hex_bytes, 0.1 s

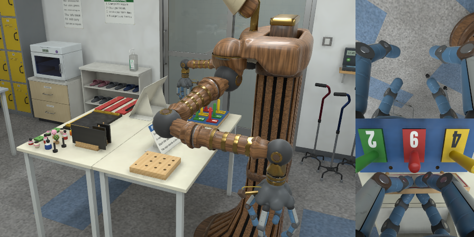R 63 857 2614, 0 100 -2, -93 0 -36, 16, tips 0 -17 178, 16 -2 178, -1 18 178, -17 3 179. L 314 759 935, 0 100 0, -80 0 60, 80, tips 0 49 179, 49 0 179, 0 -50 179, -50 0 179. Base. Camera 1755, 0 37 93, 100 -1 0

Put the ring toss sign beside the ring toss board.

7FE7FC839800800800FF27F380580380080080080080080080080080080080080080080080097D800800800800800800800800800800800800800800800
